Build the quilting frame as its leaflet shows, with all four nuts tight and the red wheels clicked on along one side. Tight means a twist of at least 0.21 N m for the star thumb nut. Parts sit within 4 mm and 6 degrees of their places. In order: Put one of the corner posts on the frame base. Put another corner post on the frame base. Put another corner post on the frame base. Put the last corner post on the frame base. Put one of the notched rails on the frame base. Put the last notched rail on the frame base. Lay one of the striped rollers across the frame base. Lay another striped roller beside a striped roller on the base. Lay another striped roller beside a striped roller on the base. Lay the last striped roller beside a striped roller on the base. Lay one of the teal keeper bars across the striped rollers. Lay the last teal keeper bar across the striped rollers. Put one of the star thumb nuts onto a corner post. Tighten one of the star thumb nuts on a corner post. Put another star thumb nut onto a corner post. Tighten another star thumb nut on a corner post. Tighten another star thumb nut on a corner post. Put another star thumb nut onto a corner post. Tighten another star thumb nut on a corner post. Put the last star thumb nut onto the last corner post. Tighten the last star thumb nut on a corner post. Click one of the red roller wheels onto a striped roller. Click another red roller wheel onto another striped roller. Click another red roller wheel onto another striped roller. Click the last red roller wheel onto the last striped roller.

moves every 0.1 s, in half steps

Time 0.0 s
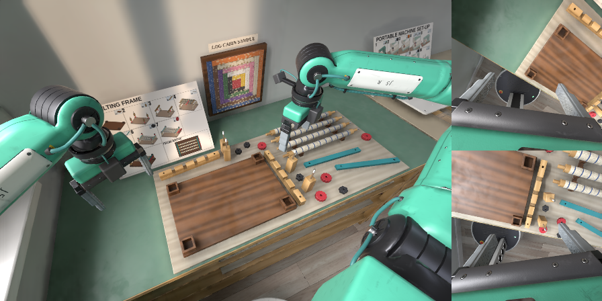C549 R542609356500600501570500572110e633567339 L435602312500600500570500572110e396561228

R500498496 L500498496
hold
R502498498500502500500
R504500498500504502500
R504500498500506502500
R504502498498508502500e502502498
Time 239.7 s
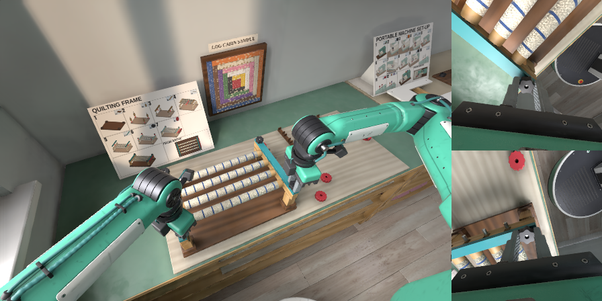C549 R544641336500600501514501401025e631599362 L459642301499600499576500435025e419569220

R498500498498606500500 L500498498500610498500e498518504
R498500496500608500500 L500498498500610500500
R500500496500608502500e500496500 L500498498500608500500e498510502
R500500498500606502500 L500498496500608500500
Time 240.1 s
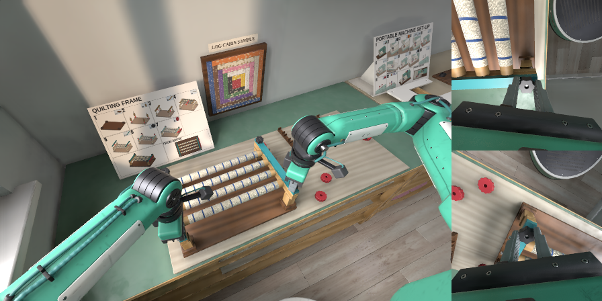C549 R544641336500600501440500420025e631599362 L459642301500600499506500400025e418572220

R498500498498606502500 L500498498500608500500
R498500498498606500500 L500498498500608500500e498514502
R498500498500608500500 L498498498500608500500
R498500498500608502500 L500498496500608500500
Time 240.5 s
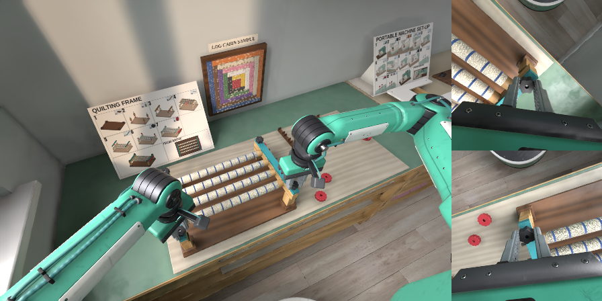C549 R543641336500600500401500485025e631599362 L459642302499600500434500425025e417575219

R500500498500606502500e502496500 L500498498500608500500e498512502
R500500498500606502500 L500498498500608500500
R500500498500596502500 L500498498500598500500e500506502
R498500498500578502500 L500498498500578500500
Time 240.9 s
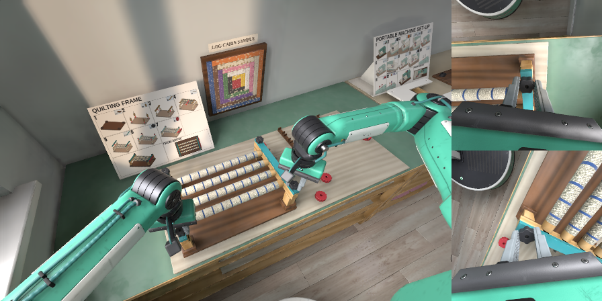C549 R544641336500600501418499557025e631598362 L459642301500600500400500492025e417577219

R498500498500552502500 L500498498498552500500
R498500498500524502500 L500498498498524500500
L500498498500506500500
hold
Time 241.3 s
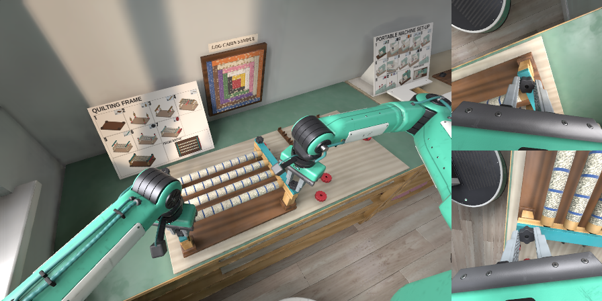C549 R543641336500600501433499575025e631599362 L459642302500600500401500515025e417578219

hold
R500500498500498502513 L500498498500500500513
hold
hold
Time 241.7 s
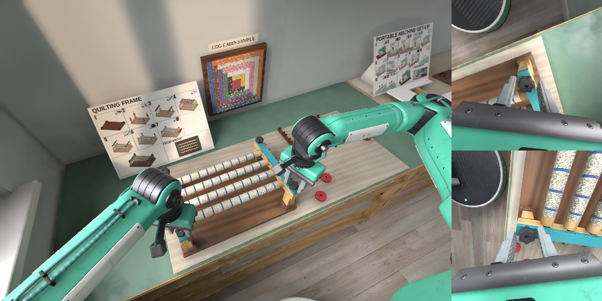C549 R543642336499600500433499574038e631599362 L459642302500600500401500515038e417578219

hold
R500496498500488500500 L500498496500486500500
R500496498500464500500 L500498496500464500500
R500498498500436500500 L500498496500436500500e502494502
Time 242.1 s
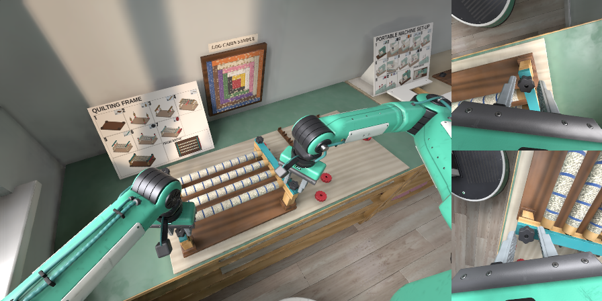C549 R543641336499600500421499561038e632599362 L459642301500600500400500498038e417578219

R500498496500410500500 L500498498500410500500
R500498496500396500500e496496502 L500498498502396500500e504490504
R500498498502392500500 L500500498502392500500
R500498498502390500500 L500498498500390500500e504488504
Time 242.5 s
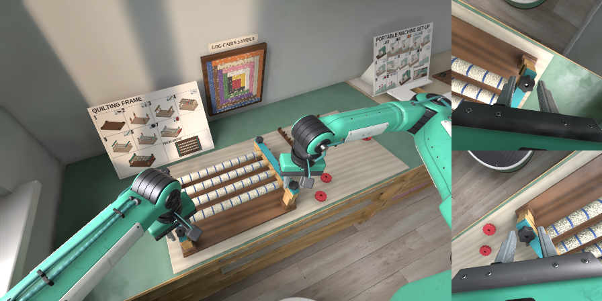C549 R543641336499600500400500491038e631598362 L459642301500600500429500430038e417575219

R500498496500390500500 L500498496500390500500
R500498498500390500500 L500498498500392500500e504490504
R500498498500390500500 L502500498500392500500
R500498498500390500500 L502498498500390500500e506486506
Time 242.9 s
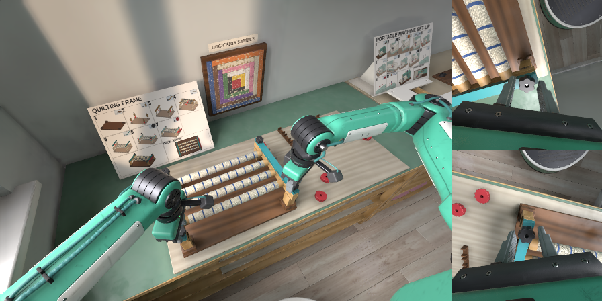C549 R543641336500600500437500422038e631599362 L459642302500600500500500400038e418573219

R500498498500392500500 L500498496500390500500
R502498496500392500500 L500498496500390500500e506484504
R500500496500390500500 L500500496500390500500
R500498498500390500500e500498502 L500498498500392500500
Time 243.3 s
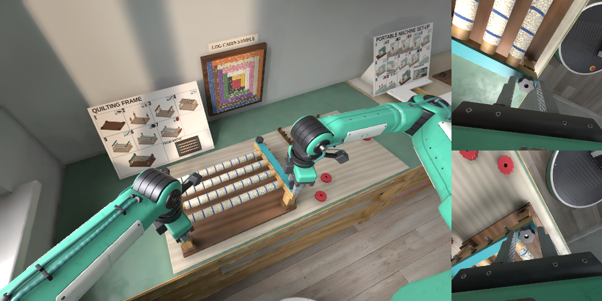C549 R543642336501600500512500401038e630600362 L459642301500600500572500431038e419570219

R500498498500390500500 L498498498500392500500e506486504
R500498498500392500500 L500498498500390502500
R500498498500392500500 L502498498500390500500
R500498498500390500500 L500498498500390500500e506486504
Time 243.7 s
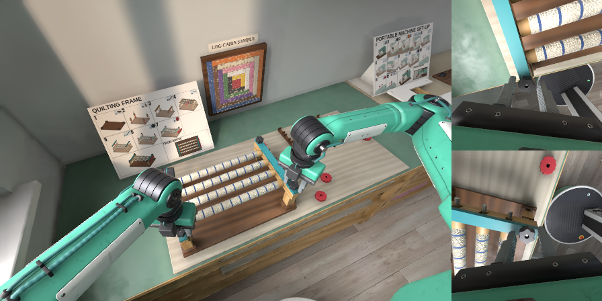C549 R543641336501600501579500439038e630599362 L459642301500600499600500503038e420567220

R500498498500390500500 L498498498500390500500
R500498498500390500500 L500498496502392500500e508482504
R502498498500390500500 L502500496502392500500
R500498498500392500500 L502496498500390500500e510480506
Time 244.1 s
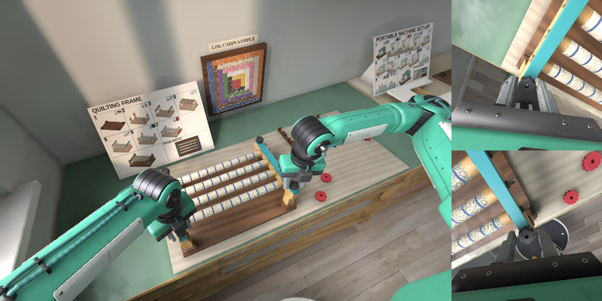C549 R544641336500600501599500515038e631600362 L459642301500600500567500574038e421562220

R500498498500392500500 L500498498500390500500
R500498498500390500500e500496500 L498498498500390500500e510478504
R500498496500390500500 L500500496500390500500
R500498496500402500500 L500498498502402500500
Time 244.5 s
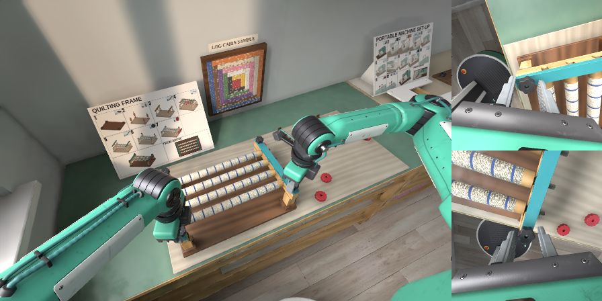C549 R543641336500600501559499581038e631599362 L459642302500600500494500600038e423558221

R500498498500420500500 L502498498500422500500e510484504
R500498498502448500500 L500498496500448500500
R500498498502476500500 L500496498500476502500
R498498498500494500500
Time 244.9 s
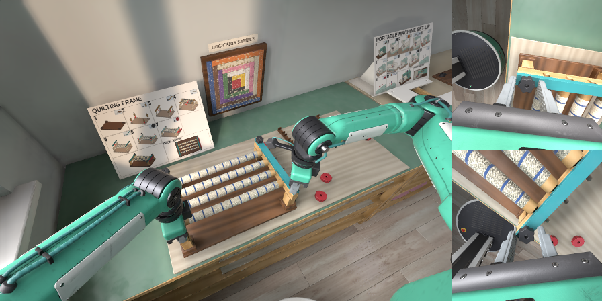C549 R544641336499600501530499595038e631600362 L459642302499600500463500593038e425555221

R498498498 L500498496500500500500
hold
R500498496500500500462 L500498498500500500462
L500498498
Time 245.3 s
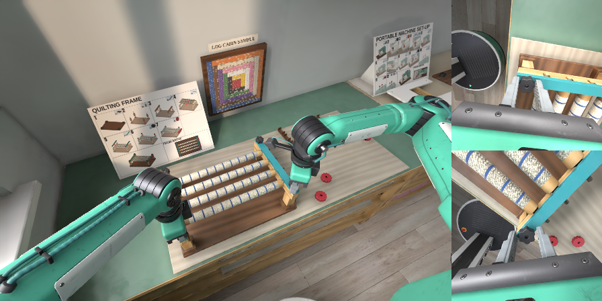C549 R543641336499600501531499595027e631600362 L459642302499600499463500593027e425555221

hold
hold
R500498498500504500500 L500498496502504500500
R500498498500526500500 L500498498502524500500
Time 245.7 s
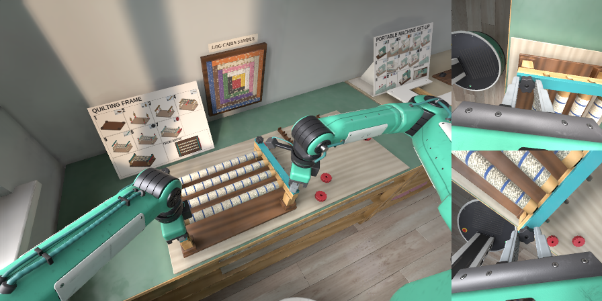C549 R543641336499600501533500594027e631600362 L459642301499600500466500594027e425555221

R500498498502550500500 L500498498500550500500
R500498498502578500500e498494500 L500498498500578500500e492520502
R502498498500598500500 L500498498500598498500
R502498498500608500500 L500498496500608498500e490524500
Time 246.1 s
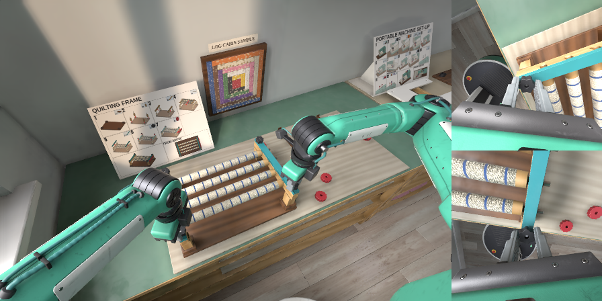C549 R543642336500600501581500559027e631599362 L459642302500600500525500597027e423559221

R500498496500608500500 L500498496500610500500
R500498496500608500500 L500498496500610500500
R500498496500610500500 L500498496498610500500e494524504
R500498496500610500500e500496502 L500498496498610500500
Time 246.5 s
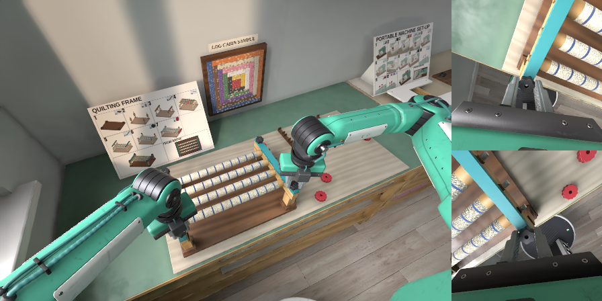C549 R543642336500600501599500483027e631600362 L459642302500600500587500549027e421563220

R500498496500610500500 L500498496500608500500
R500498496500610500500 L500498496500608500500e494518502
R500498496500608500500 L500498496500610500500
R500498496500608500500 L500500496498610500500e496516504
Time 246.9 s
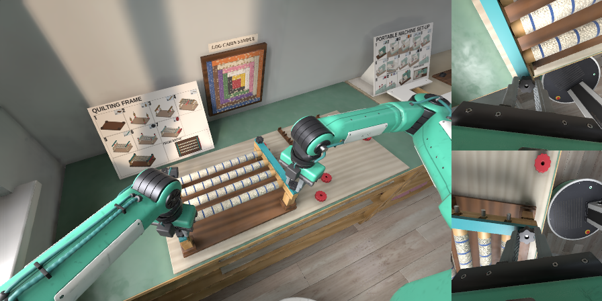C549 R544642336501600501557501418027e631599362 L459642302500600500596500472027e419567219

R500498498500610500500 L500500496498610500500
R500498498500610500500 L500498498500610500500e498516504
R498498498500610502500 L500498498500610500500
R498498496500610502500 L500498496500610500500
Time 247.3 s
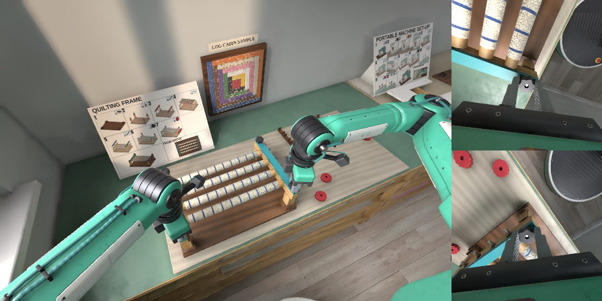C549 R544642336500600500480500402027e631599362 L459642302499600500547501411027e419570219

R498498498500608500500 L500500496500610500500e498514502
R498498498500608500500e502496502 L500500496498608500500
R500500498500610502500 L500498498498608500500
R500500496500610502500 L500498498498610500500e498514504
